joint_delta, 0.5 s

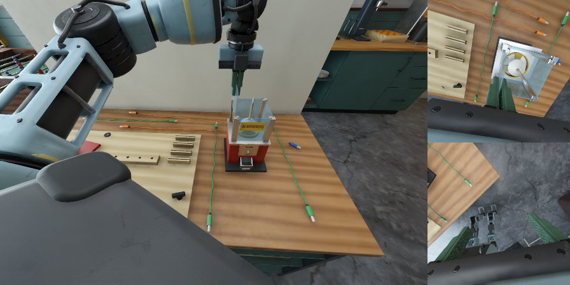R joints 148 54 -86 107 -57 115 -120, 378 -281 406, -1 1 -100, 0 -100 -1, 110. L joints 132 32 -98 72 -74 99 -108, 577 227 290, 0 0 -100, 52 -86 0, 2. Torso joints 453. Base. Head 32 45. Camera 154 43 520, 60 37 -71, 53 -85 0

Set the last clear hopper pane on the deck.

R499500499501499499500500 L445523470555470422522498 B500500500
